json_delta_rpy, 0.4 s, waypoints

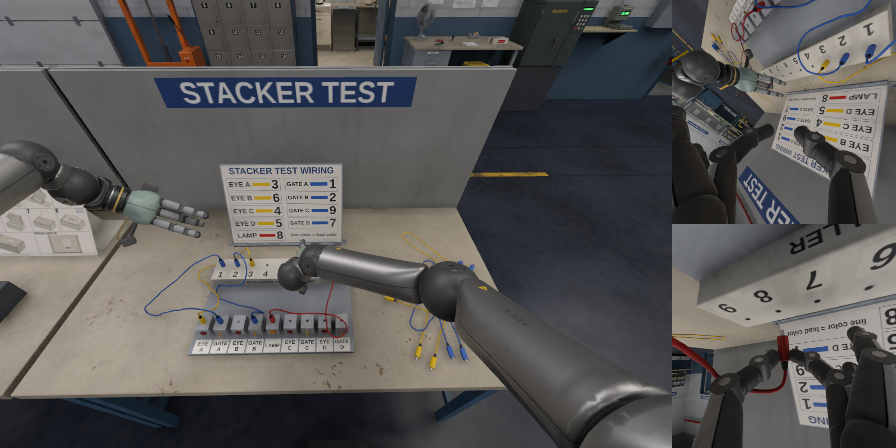R 667 44 114, 75 -25 -62, 32 95 0, 9, tips 0 -14 145, 23 78 145, 0 13 146, -23 78 145. L 615 364 314, 22 -72 -65, 61 62 -49, 23, tips 0 21 145, 23 -102 129, 0 -19 147, -23 -99 133. Base. Head 0 45. Camera 138 3 790, 70 0 -71, 0 -100 0

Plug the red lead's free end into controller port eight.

{"right": {"position": {"x": -2.2, "y": -3.0, "z": -19.0}, "rotation": {"roll": 1.0, "pitch": 0.6, "yaw": 0.0}, "grip": 0.00, "thumb": {"thumb_x": 0.0, "thumb_y": 7.3, "thumb_z": -2.9}, "index": {"index_x": 0.0, "index_y": 0.7, "index_z": 0.1}, "middle": {"middle_x": 0.0, "middle_y": -11.0, "middle_z": -4.1}, "ring": {"ring_x": 0.0, "ring_y": -0.9, "ring_z": 0.1}}, "left": {"position": {"x": 0.1, "y": 0.4, "z": -0.3}, "thumb": {"thumb_x": 0.0, "thumb_y": -0.1, "thumb_z": -0.1}, "index": {"index_x": 0.0, "index_y": 0.2, "index_z": 0.4}, "middle": {"middle_x": 0.0, "middle_y": -0.1, "middle_z": 0.0}, "ring": {"ring_x": 0.0, "ring_y": -3.4, "ring_z": -3.4}}, "base": {"forward": 0.1, "left": -0.1, "turn_left": 0.0}}
